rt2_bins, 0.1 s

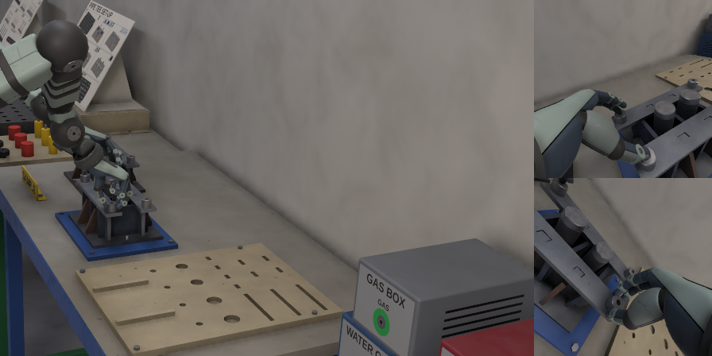R 481 -166 964, 1 -1 -100, 99 -16 1, 16, tips 13 24 104, 20 53 105, 5 52 106, -9 37 46. L 550 29 980, -9 -65 -76, -98 21 -6, 67, tips 13 1 104, 20 -79 105, 5 -79 105, -8 -34 55. Base. Camera -308 -1729 1645, 58 75 -33, 80 -59 7

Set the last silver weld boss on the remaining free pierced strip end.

0 128 128 128 128 128 128 201 128 128 128 128 128 128 128 128 128 128 128 128 128 128 128 128 128 128 46 128 128 128 128 128 128 128 128 128 128 128 128 128 128 128
